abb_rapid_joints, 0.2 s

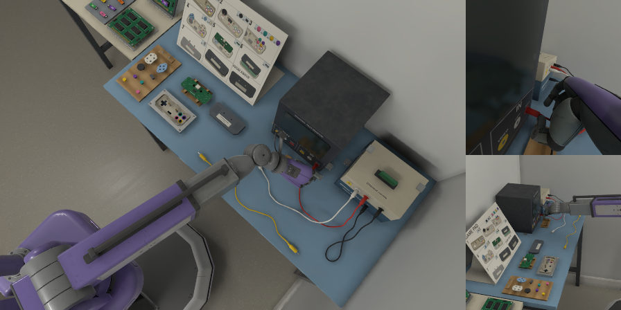R joints 14 78 118 120 49 -66, 729 -295 51, 50 -24 -83, -3 -97 26, 5, tips 17 30 104, 18 66 105, 6 36 85, -9 31 78, -18 33 70. Torso joints 607. Base. Camera 370 -277 1056, 22 21 -95, 64 -77 -2
MoveAbsJ [14.0,78.0,118.4,120.1,49.2,-66.2], vmax, fine, tool0;
g_MoveTo 5.4;
Set_thumb [17.3,30.3,104.1];
Set_index [17.8,65.7,105.0];
Set_middle [6.5,35.8,85.5];
Set_ring [-9.0,30.9,78.3];
Set_little [-18.3,32.5,69.6];
Set_torso [606.9];
Set_base [0.0,0.0,0.0];

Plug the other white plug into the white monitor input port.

MoveAbsJ [13.9,79.4,85.6,120.1,48.9,-67.4], vmax, fine, tool0;
g_MoveTo 7.4;
Set_thumb [17.3,28.3,104.1];
Set_index [17.8,67.7,105.0];
Set_middle [6.4,36.4,87.0];
Set_ring [-9.1,30.7,77.7];
Set_little [-18.1,32.9,70.5];
Set_base [0.2,-0.1,0.0];
